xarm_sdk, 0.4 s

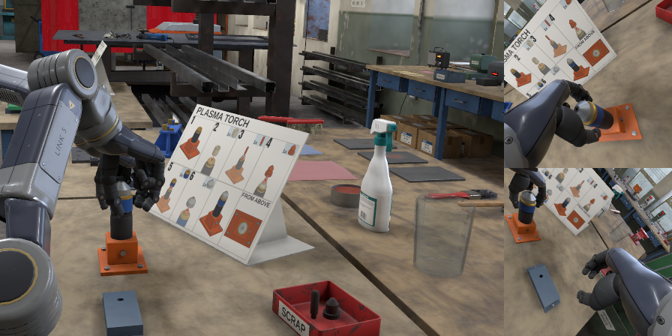R 453 -220 218, 5 1 -100, 97 23 5, 31, tips 15 24 124, 23 69 125, 6 70 126, -10 40 66, -21 39 60. L 567 59 131, 0 0 -100, -100 5 0, 51, tips 15 -14 124, 24 -79 125, 6 -79 126, -10 -40 66, -21 -39 60. Base. Camera 26 -1096 527, 58 78 -25, 81 -59 4
right.set_servo_cartesian([453.1, -220.2, 218.3, 177.1, 0.0, 103.4])
right.set_gripper_position(273)
right.move_thumb(14.7, 23.9, 124.5)
right.move_index(23.3, 69.5, 125.3)
right.move_middle(5.8, 69.9, 125.5)
right.move_ring(-10.0, 40.3, 65.8)
right.move_little(-21.1, 39.0, 59.8)
left.set_servo_cartesian([567.5, 59.1, 130.5, 179.9, -0.2, -92.8])
left.set_gripper_position(449)
left.move_thumb(14.5, -13.6, 124.1)
left.move_index(23.9, -79.4, 125.3)
left.move_middle(6.3, -79.3, 125.5)
left.move_ring(-9.9, -40.1, 65.9)
left.move_little(-21.3, -39.3, 59.6)
base.move(0.0, 0.0, 0.0)

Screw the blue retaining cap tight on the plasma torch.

right.set_servo_cartesian([453.4, -220.5, 218.3, 177.1, -0.1, 103.4])
right.move_thumb(14.8, 23.4, 124.5)
right.move_middle(5.8, 70.2, 125.5)
right.move_ring(-10.0, 40.3, 65.9)
right.move_little(-21.5, 39.0, 59.2)
left.set_servo_cartesian([568.1, 58.7, 130.1, 179.9, 0.2, -44.2])
left.set_gripper_position(390)
left.move_thumb(14.5, -18.6, 124.1)
left.move_index(23.9, -74.4, 125.3)
left.move_middle(6.3, -74.3, 125.5)
left.move_ring(-9.9, -40.0, 65.6)
left.move_little(-21.1, -39.3, 59.7)
base.move(0.0, 0.1, 0.0)
